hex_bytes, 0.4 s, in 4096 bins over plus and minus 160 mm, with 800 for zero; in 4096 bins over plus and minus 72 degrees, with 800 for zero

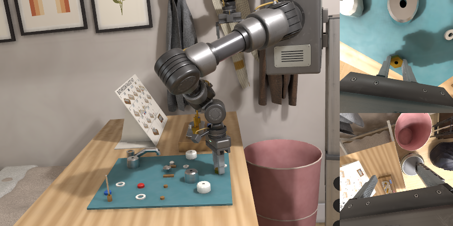R 290 165 1920, 0 100 0, 99 0 -14, 110. L 117 552 1224, 0 100 0, -27 0 96, 30. Base. Camera 575, -3 26 96, 99 10 0

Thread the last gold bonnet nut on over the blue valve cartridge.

800800800800800800000724AAB5F27FF802711CD1800800800
